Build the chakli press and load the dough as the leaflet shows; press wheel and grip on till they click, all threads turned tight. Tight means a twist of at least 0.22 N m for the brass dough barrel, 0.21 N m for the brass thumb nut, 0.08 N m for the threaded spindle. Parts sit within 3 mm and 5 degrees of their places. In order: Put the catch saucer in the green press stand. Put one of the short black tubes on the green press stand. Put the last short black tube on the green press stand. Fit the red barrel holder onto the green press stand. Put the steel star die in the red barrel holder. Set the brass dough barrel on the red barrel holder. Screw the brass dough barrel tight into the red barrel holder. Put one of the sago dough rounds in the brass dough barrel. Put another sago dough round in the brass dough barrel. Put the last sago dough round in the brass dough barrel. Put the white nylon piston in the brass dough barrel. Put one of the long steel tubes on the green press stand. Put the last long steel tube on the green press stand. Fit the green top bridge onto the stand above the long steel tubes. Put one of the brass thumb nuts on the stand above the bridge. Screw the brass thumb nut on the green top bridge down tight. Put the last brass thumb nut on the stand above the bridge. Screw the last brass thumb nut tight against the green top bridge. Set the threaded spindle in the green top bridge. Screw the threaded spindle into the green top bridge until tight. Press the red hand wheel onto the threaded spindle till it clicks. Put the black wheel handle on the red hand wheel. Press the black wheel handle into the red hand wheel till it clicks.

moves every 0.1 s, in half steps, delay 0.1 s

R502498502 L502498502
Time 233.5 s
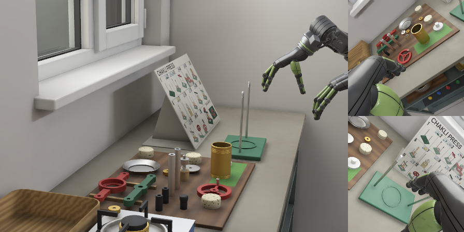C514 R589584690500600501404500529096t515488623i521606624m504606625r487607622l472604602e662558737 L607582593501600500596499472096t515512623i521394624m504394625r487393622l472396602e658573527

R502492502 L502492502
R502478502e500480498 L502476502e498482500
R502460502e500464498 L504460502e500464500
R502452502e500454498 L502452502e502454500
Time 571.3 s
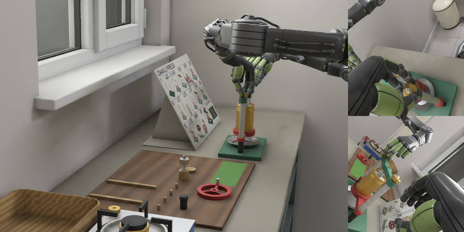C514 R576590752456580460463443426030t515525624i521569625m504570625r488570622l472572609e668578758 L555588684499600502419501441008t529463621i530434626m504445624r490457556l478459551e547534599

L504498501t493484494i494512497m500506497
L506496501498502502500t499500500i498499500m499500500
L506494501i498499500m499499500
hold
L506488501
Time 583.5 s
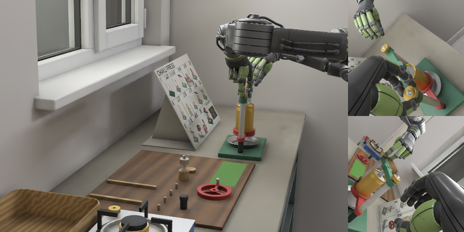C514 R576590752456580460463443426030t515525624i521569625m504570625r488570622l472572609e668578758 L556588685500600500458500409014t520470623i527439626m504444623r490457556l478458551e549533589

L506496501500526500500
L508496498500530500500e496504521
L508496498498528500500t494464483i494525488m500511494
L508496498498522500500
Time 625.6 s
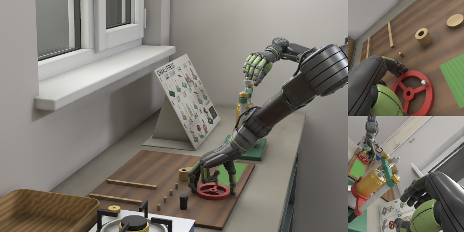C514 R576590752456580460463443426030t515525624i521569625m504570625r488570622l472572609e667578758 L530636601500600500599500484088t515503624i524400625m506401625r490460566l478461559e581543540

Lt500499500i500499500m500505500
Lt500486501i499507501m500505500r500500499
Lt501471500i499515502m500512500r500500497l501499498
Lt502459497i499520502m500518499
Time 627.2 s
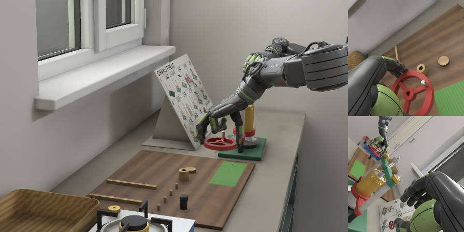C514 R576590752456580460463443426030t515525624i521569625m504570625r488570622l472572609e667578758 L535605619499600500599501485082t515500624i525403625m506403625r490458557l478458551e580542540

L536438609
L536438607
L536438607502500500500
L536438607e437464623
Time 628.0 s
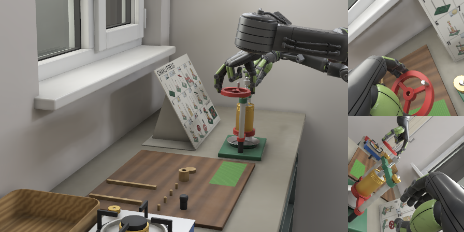C514 R576590752456580460463443426030t515525624i521569625m504570625r488570622l472572609e667579758 L550579666499600500599501486082t515500624i525403625m506403625r490458556l478458551e550530587

L536440607e502456620
L535440605e519436613
L534444599e527442603
L530468586e526470589
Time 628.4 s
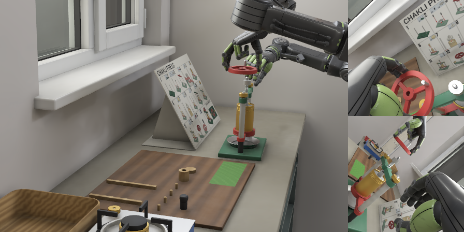C514 R576590753456580460463443426030t515525624i521569625m504570625r488570622l472572609e668578758 L557567690499600500599501486082t515500624i525403625m506403625r490458556l478458551e550519613

L524504567
L515530542502500498500
L505538515
L500530500
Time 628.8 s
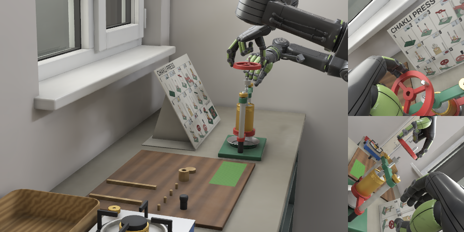C514 R576590753455580460463443427030t515525624i521569625m504570625r488570622l472572609e668579758 L561568703500600500599500486082t515500624i525403625m506403625r490458556l478458551e554516628

L499514496
hold
L502498498
hold
hold
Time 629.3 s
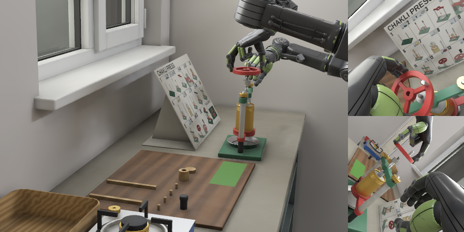C514 R576590753455580460463443426030t515525624i521569625m504570625r488570622l472572609e668578758 L561572703500600500599500486082t515500624i525403625m506403625r490458556l478458551e554519629

hold
hold
hold
L501498494
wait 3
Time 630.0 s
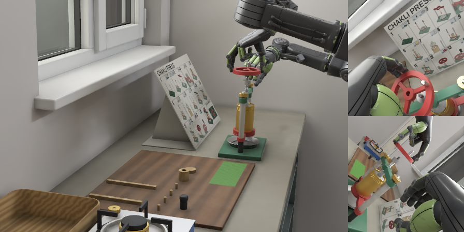C514 R576590753455580460463443426030t515525624i521569625m504570625r488570622l472572609e668578758 L561572702500600500599500486082t515500624i525403625m506403625r490458556l478458551e554519629

hold
L502502502500498502500
L503504504
L503504504
L503504504
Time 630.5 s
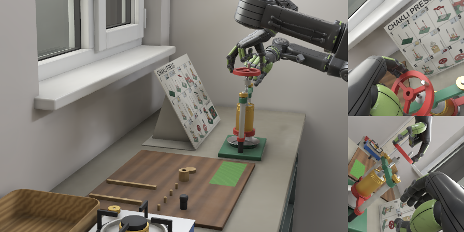C514 R576590753455580460463443426030t515525624i521569625m504570625r488570622l472572609e668578758 L561573703500600500599500487082t515500624i525403625m506403625r490458556l478458551e554519630

L505504503498498500500
L505504503
L505504503
L502504502
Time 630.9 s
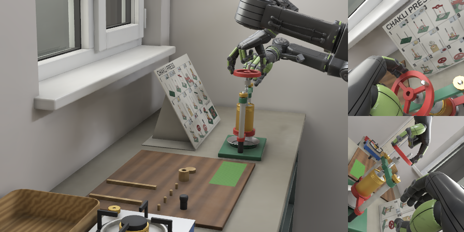C514 R576590753455580460464443426030t515525624i521569625m504570625r488570622l472572609e668578758 L562574705500600499599500488082t515500624i525403625m506403625r490458556l478458551e555520632

L500506500
L500508498
L502508498
L501506496
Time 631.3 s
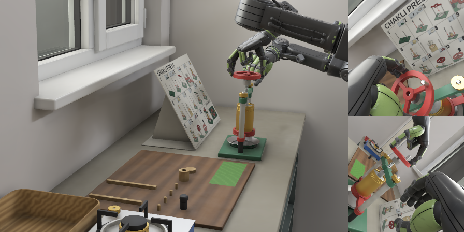C514 R576590753455580460463443426030t515525624i521569625m504570625r488570622l472572609e668578758 L562576705499600499599500488082t515500624i525403625m506403625r490458556l478458551e555521633

L501508496
L502508498
L502508498
hold
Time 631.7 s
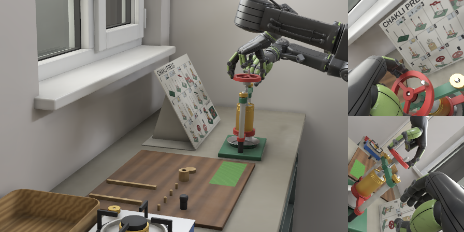C514 R576590753455580460463443426030t515525624i521569625m504570625r488570622l472572609e668578758 L562578705499600499599500488082t515500624i525403625m506403625r490458556l478458551e554522633

L502498498
hold
hold
L499498496
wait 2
L502502498t503454494i497524501m500524498r499499500
L502506498t504447490i497528500m500527497
L501510496t504445489i497529500m500528496
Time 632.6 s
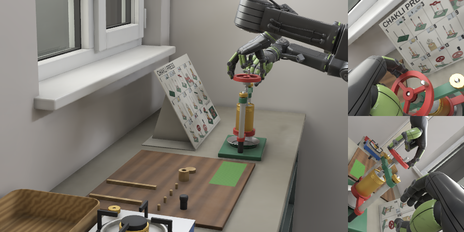C514 R576590753455580460464443426030t515525624i521569625m504570625r488570622l472572609e668578758 L562578705499600499599501488082t515500624i524403625m506403625r490458556l478458551e554522633

L499514496
L499518496
L499520496
L499524496
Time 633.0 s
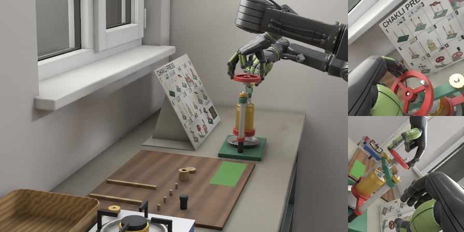C514 R576590752455580460464443426030t515525624i521569625m504570625r488570622l472572609e667578758 L562578705499600500599501488082t515500624i524403625m506403625r489457556l478458551e554523633

L499528496
hold
hold
hold
L499518496
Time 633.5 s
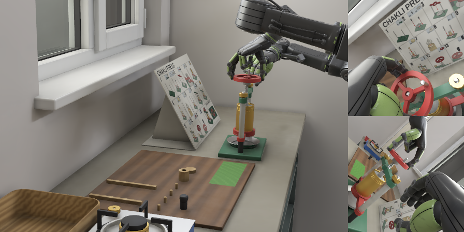C514 R576590752455580460464443426030t515525624i521569625m504570625r488570622l472572609e667578758 L562579705499600500599501488082t515500624i524403625m506404625r489457556l478458551e554523633

L501512496
L501506496
L501502496
L501496496
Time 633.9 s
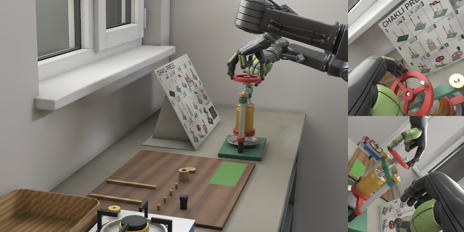C514 R576590753456580460463443426030t515525624i521569625m504570625r488570622l472572609e667578758 L562578705500600500599500488082t515501624i524403625m506404625r489457556l478458551e554523633

L501494496
L501494496
hold
hold
Lt501471499i499514501m500514499
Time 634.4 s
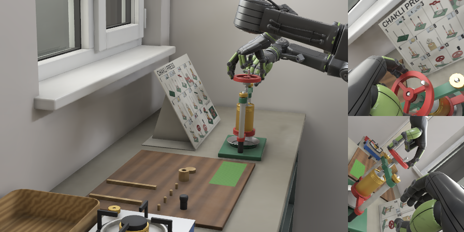C514 R576590753456580460463443426030t515525624i521569625m504570625r488570622l472572609e668579758 L562578705500600499599500487082t515501624i524403625m506404625r489457556l478458551e554523633

Lt499500500i499500500m500501500
Lt500502500i500498500m500498500
Lt500504500i500496500m500496500
Lt500510498i499496500m500491500r500501502l500501501
Lt500510498i499493499m500491500r500501504l501503503
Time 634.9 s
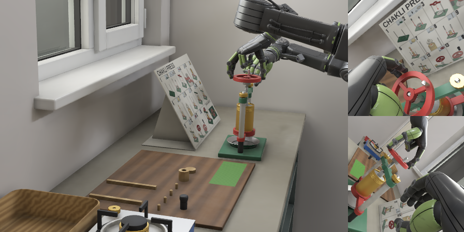C514 R576590753455580460464443426030t515525624i521569625m504570625r488570622l472572609e668579758 L562578705499600499599500488090t515505624i525399625m506400625r489457556l478458551e554523633

Lt500506499i499495499m500495500l500501504
Li500498499r500501506l501501503
Ll501500505
Lr500501505
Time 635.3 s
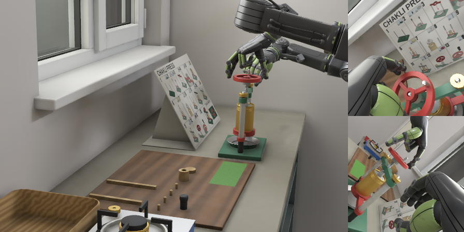C514 R576590753456580460463443426030t515525624i521569625m504570625r488570622l472572609e668578758 L562578705499600499599500488096t515513623i524395624m506393625r490459563l478461556e554522633

Lr500500502l500500504
Lr500500502l500500502
hold
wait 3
L502486498
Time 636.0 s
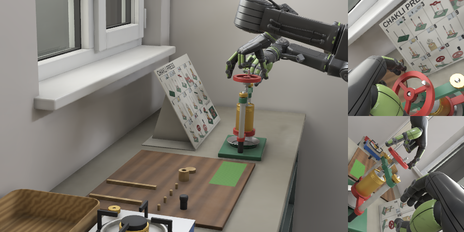C514 R576590753455580460463443426030t515525624i521569625m504570625r488570622l472572609e668578758 L562578705500600499599500488096t515512623i524394624m506393625r490459566l478461559e554522633

L502468498
L502454498
L501454496e509464496
L501462496e509466496
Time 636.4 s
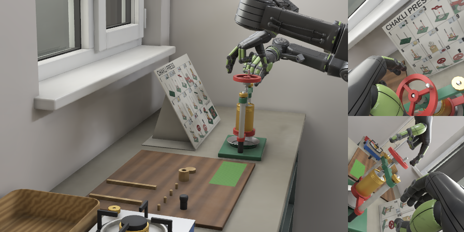C514 R576590753455580460463443426030t515525624i521569625m504570625r488570622l472572609e668578758 L562572705500600499599500488096t515512623i524394624m506393625r490459566l478461559e555520633

Le506482499
hold
hold
L500498498
